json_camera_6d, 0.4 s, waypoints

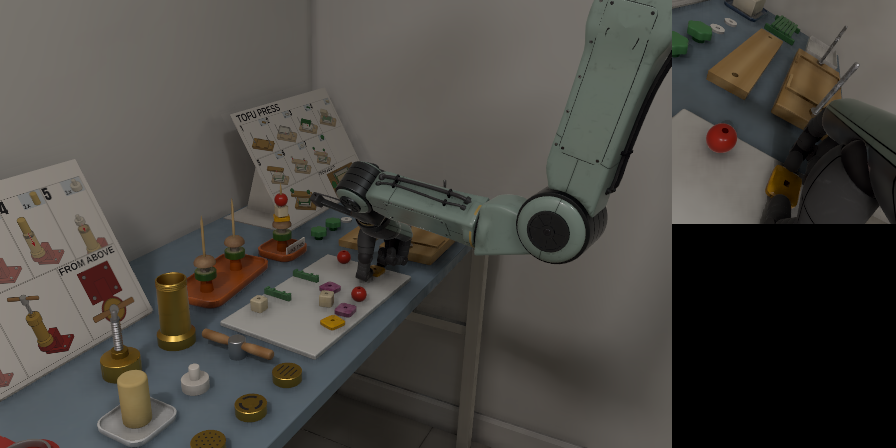R 80 100 1305, -8 90 43, 58 -31 75, 15, tips 23 31 128, 23 79 131, 8 52 84, -13 48 75. Camera 577, 0 -93 -36
{"arm": {"position": [0.080, 0.100, 1.305], "rotation": [-0.811, -0.309, 0.497, 0.579, -0.307, 0.755], "gripper": 0.015, "thumb": [0.023, 0.031, 0.128], "index": [0.023, 0.079, 0.131], "middle": [0.008, 0.052, 0.084], "ring": [-0.013, 0.048, 0.075]}}

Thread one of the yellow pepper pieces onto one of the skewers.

{"arm": {"position": [0.078, 0.087, 1.300], "rotation": [-0.811, -0.309, 0.497, 0.579, -0.307, 0.755], "gripper": 0.011, "thumb": [0.023, 0.034, 0.127], "index": [0.024, 0.075, 0.130], "middle": [0.008, 0.053, 0.079], "ring": [-0.013, 0.049, 0.071]}}
